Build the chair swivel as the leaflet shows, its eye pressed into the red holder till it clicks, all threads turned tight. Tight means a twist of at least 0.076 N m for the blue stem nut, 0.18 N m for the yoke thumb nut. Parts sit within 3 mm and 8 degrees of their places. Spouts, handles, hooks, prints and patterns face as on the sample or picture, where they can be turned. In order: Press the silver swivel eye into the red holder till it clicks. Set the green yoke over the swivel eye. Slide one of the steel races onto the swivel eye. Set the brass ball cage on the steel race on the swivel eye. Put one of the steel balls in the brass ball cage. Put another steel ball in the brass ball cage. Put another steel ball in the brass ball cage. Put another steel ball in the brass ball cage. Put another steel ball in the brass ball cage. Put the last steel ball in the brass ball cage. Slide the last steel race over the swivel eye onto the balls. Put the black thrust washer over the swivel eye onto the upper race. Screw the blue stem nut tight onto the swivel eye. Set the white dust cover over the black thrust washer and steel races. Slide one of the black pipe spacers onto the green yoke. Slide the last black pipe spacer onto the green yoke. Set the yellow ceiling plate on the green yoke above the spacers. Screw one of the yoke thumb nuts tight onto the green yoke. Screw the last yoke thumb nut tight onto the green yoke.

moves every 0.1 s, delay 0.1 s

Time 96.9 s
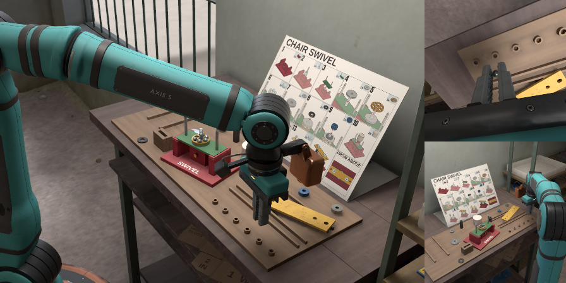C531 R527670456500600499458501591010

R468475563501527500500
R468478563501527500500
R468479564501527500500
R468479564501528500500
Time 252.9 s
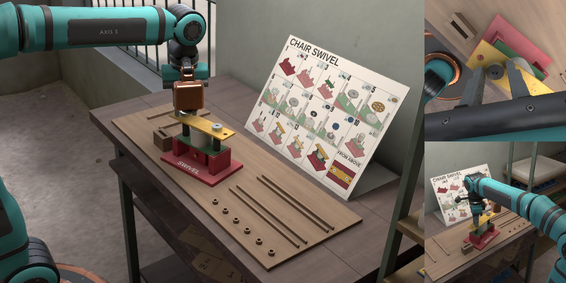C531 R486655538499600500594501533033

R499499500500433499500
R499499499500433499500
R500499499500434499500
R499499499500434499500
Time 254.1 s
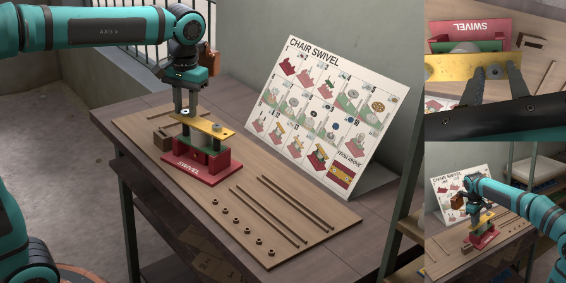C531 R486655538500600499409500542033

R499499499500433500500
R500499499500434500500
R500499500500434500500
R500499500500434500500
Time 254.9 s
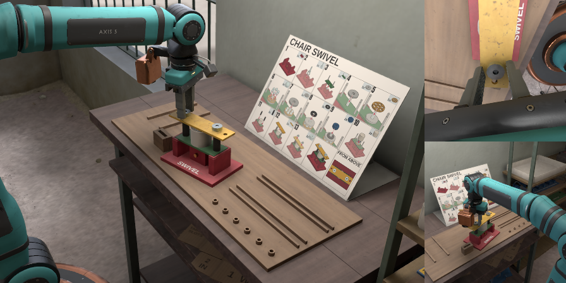C531 R486655538500600500465500406033

R499499500499446500500
R499499500499468500500
hold
R499499499500497500500
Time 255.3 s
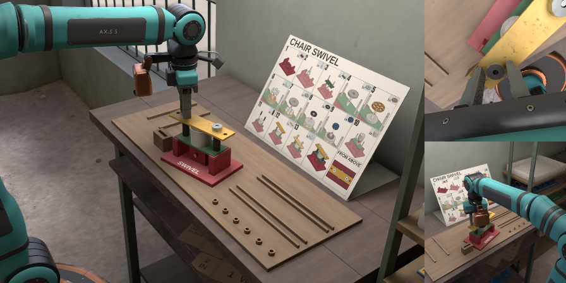C531 R486655538500600500522500403033

R499499499500500500486
hold
hold
hold
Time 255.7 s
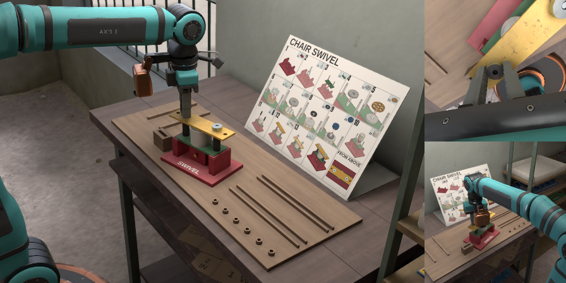C531 R486655538500600500523500403025

R500499500500512500500
R500499500500534500500
R500499500500554500490
R499499499500564500500
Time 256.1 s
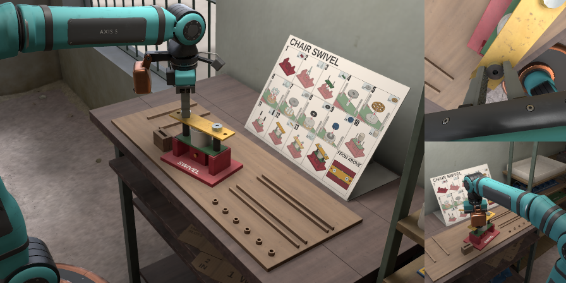C531 R486655538500600500499500400025

R499499499500566500500
R499499499501566500500
R499499499501566500500
R499499499501566500500
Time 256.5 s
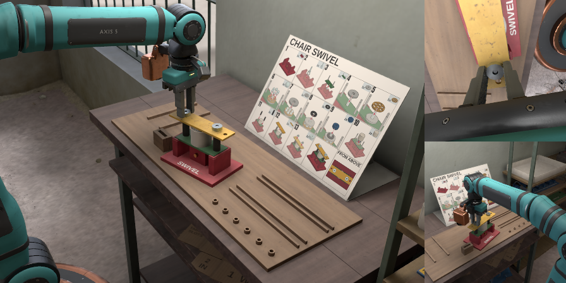C531 R486655538500600500420500439025

R499499499501567500500
R499499499501567500500
R499499499501567500500
R499499500501566500500
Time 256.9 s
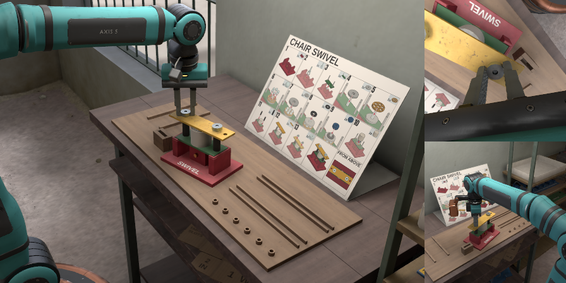C531 R486655538500600500400500507025

R499499500501566500500
R499499500501566500500
R499499500501567500500
R499499500501567500500
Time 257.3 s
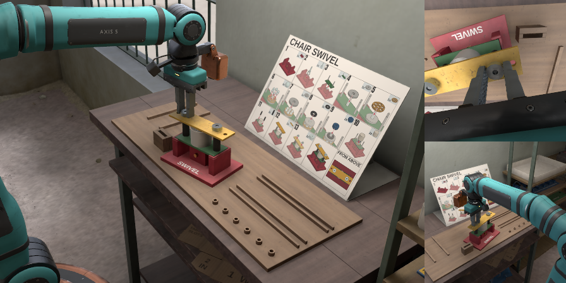C531 R486655538500600500437500578025

R499499500500567500500
R499499500500566500500
R499499500501566500500
R499499500501566500500
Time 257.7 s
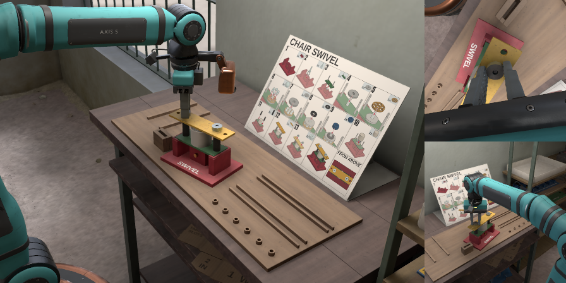C531 R486655538500600500514500599025

R499499500500559500500
R499499500500544500500
R499499500500531500500
R499499500500524500500
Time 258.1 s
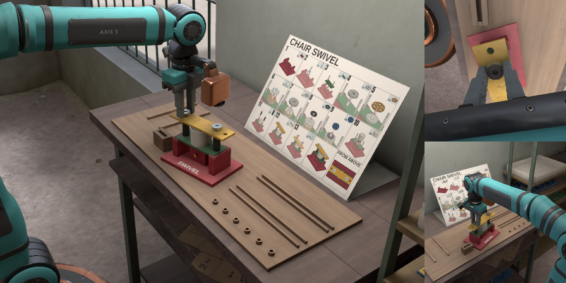C531 R486655538500600500572501569025

R499499500500522500500
R499499500500522500500
R499499500500530500500
R499499500500545500500
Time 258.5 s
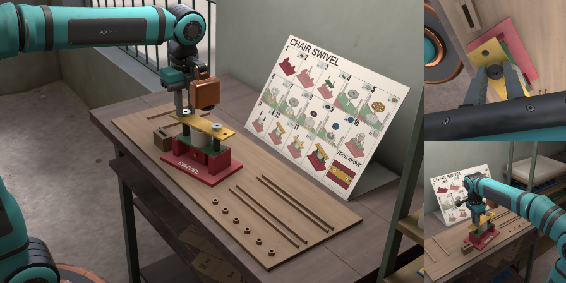C531 R486655538500600500589501546025

R499499500500557500500
R499499500500564500500
R499499500500566500500
R499499500500567500500
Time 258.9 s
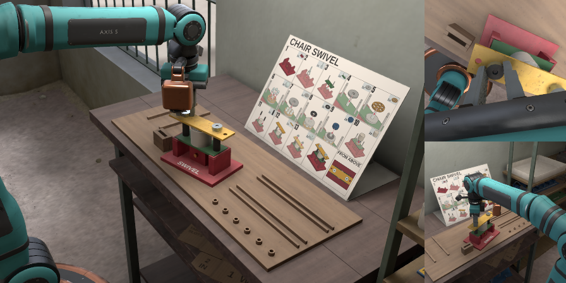C531 R486655538500600500598500478025

R499499499500554500500
R499499499500532500500
hold
R499499500500503500500
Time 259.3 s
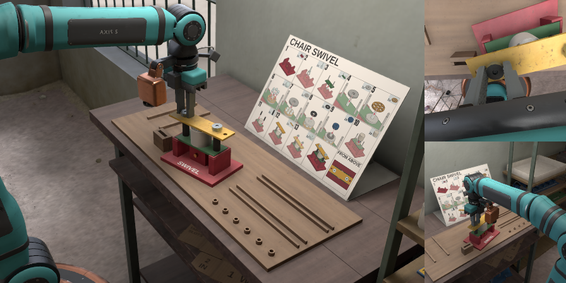C531 R486655538500600500570500428025

hold
hold
hold
R499499499500500500510
R499499499500500500508
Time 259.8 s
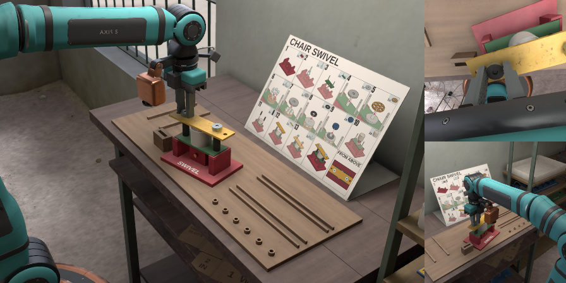C531 R486655538500600500569500427025

hold
hold
R500499500500489500500
R500499500500471500500
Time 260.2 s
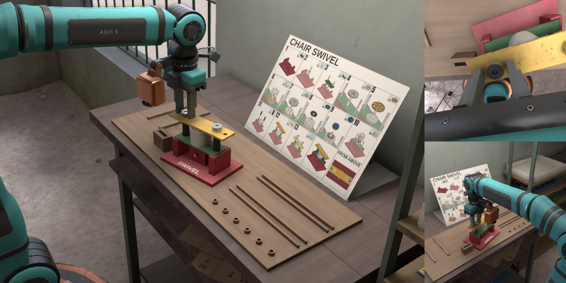C531 R486655538500600500569500428035

R499499500500455499500
R499499499500446499500
R499498499500444499500
R499499499500444500500
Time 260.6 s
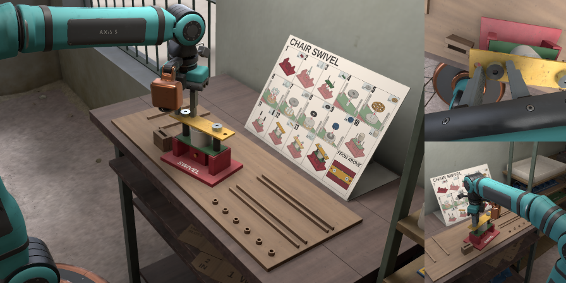C531 R486655538500600500596500473033

R499499500500444500500
R499499500500444500500
R499499500500443500500
R499499499500443499500
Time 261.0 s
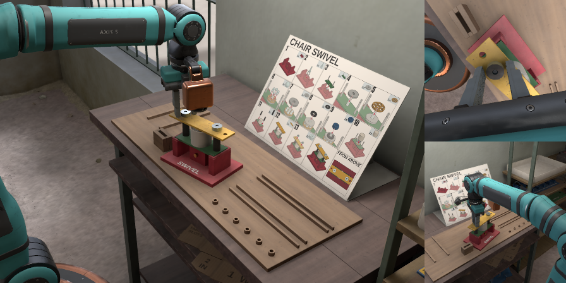C531 R486655538500600500591500541033

R499499499500443499500
R499499499500444499500
R499499500500454500500
R499499500500473500500
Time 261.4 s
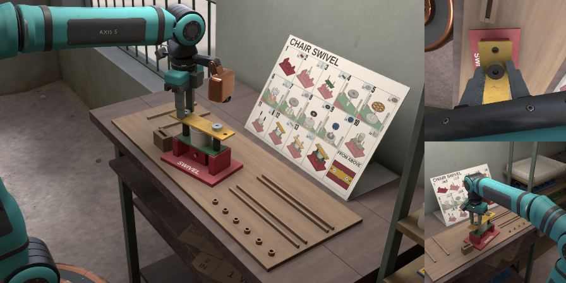C531 R486655538500600500543500590033

hold
hold
R500499499500500500483
hold
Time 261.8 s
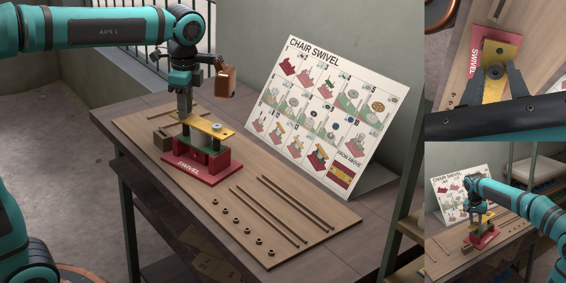C531 R486655538500600500528500596033

hold
hold
R499499500500510500500
R499499500500528500500
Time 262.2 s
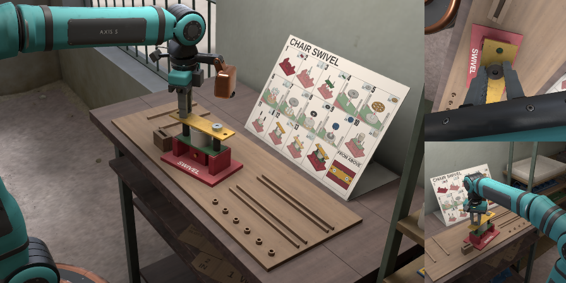C531 R486655538500600500529500596024

R499499499500544500500
R499499499500552500500
R499499499500554500500
R499499499500554500500
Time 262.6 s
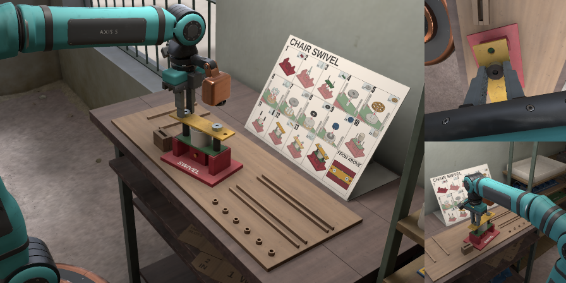C531 R486655538500600500573500569024

R499499499500554500500
R499499500500554500500
R499499500500545500500
R499499500501527500500
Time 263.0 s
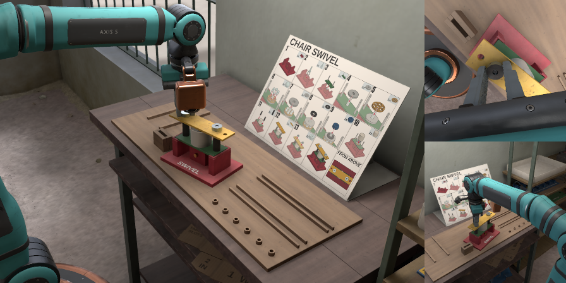C531 R486655538500600500600500510024

hold
R499499499500504500500
hold
hold
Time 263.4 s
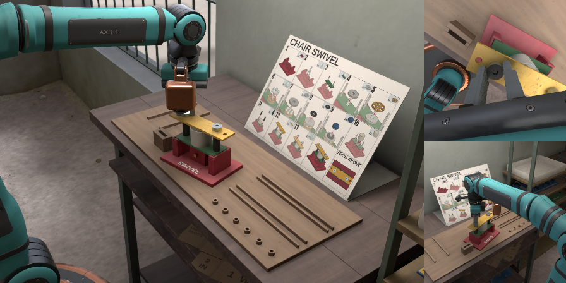C531 R486655538500600500600500495024

hold
R499499499500502500511
hold
hold
hold
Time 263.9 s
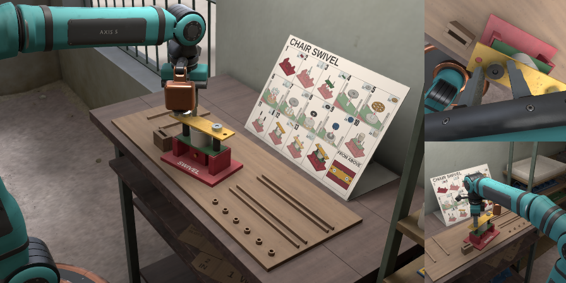C531 R486655538500600500600500494035

R499492500
R499478500
R499463500
R499451499
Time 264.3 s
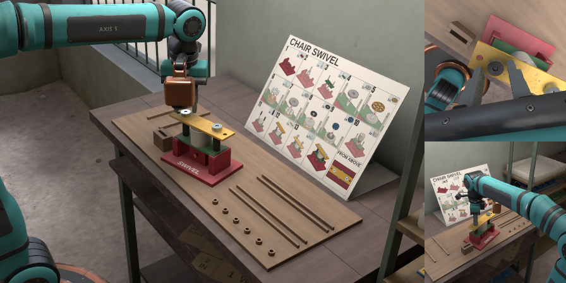C531 R486651538500600500600500493035

R499450499
R499457499
R499471500
R500485500
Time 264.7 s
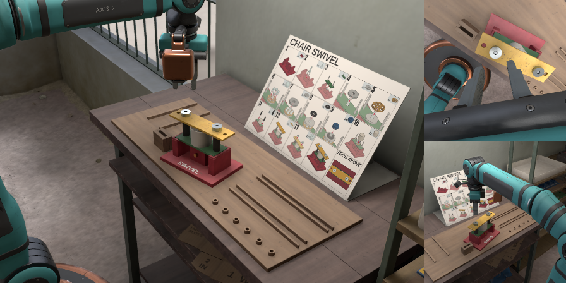C531 R486635538500600500600500493035

hold
hold
hold
hold
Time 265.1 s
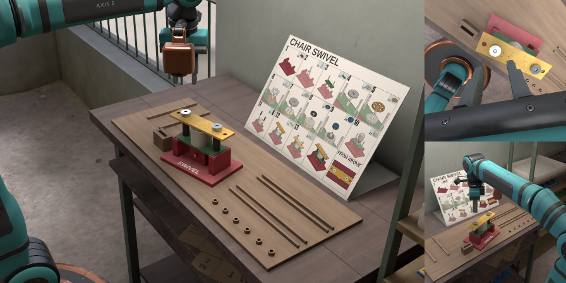C531 R486633538500600500600500493035

hold
hold
hold
hold
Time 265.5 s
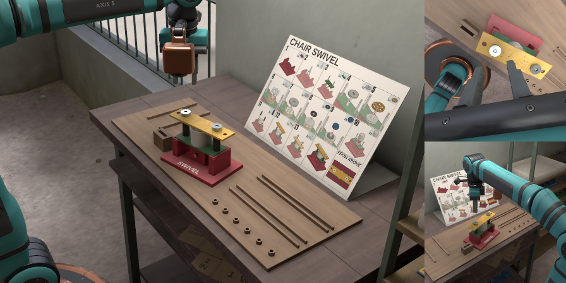C531 R486633538500600500600500493035

hold
hold
hold
hold
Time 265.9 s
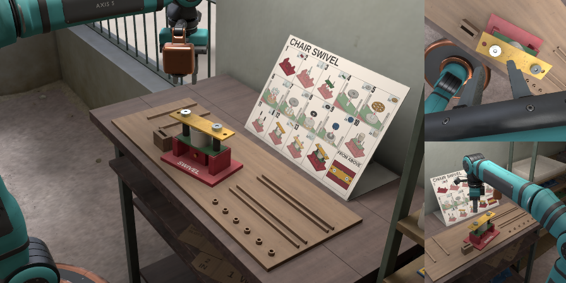C531 R486633538500600500600500493035

done
